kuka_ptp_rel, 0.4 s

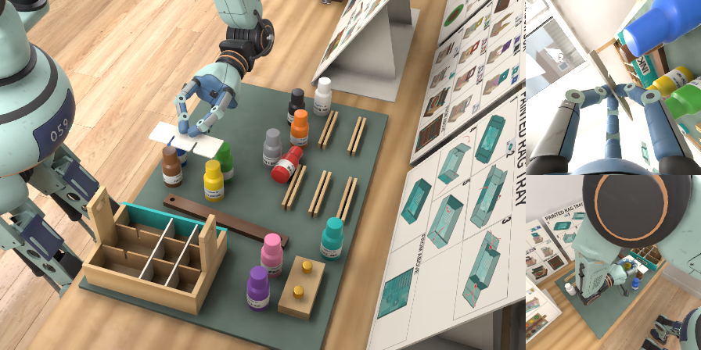R joints -23 50 106 -57 90 48, 365 -51 134, -16 -97 -20, 87 -4 -49, 3, tips 0 -10 145, 10 5 146, -8 3 145. Torso joints 270. Base. Camera 676 -772 821, -17 68 -72, 97 26 2

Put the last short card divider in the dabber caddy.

PTP_REL {A1 2.57, A2 -11.57, A3 6.85, A4 1.95, A5 -12.54, A6 -5.17}
GRIP(0.0)
SET_index({index_x -1.0, index_y -0.5, index_z 0.1})
SET_middle({middle_x 1.4, middle_y -0.5, middle_z -0.5})
